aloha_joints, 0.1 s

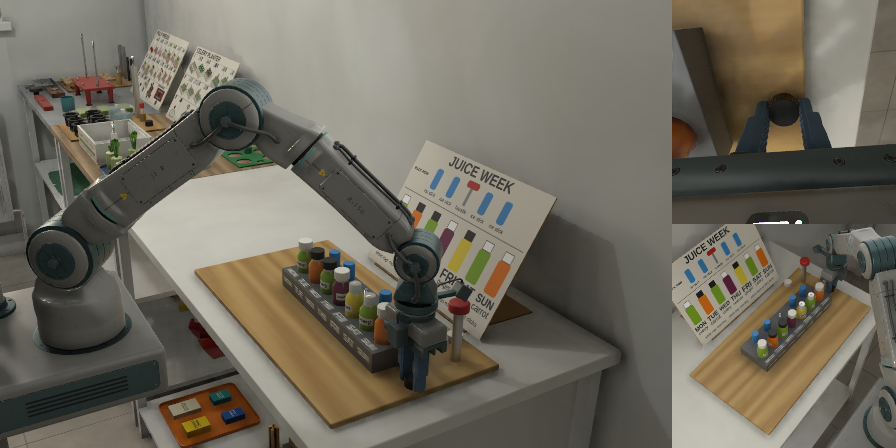R joints 36 45 -4 87 4 47 -42, 513 -366 868, 0 -1 -100, 1 -100 1, 28. Torso joints 508. Base. Camera -107 -1207 1576, 45 80 -38, 87 -49 1
[0.634, 0.793, -0.067, 1.518, 0.062, 0.827, -0.732, 0.25, 0.508, 0.000, 0.000, 0.000]

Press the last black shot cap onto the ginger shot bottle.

[0.634, 0.790, -0.067, 1.517, 0.062, 0.831, -0.731, 0.00, 0.508, 0.000, 0.000, 0.000]
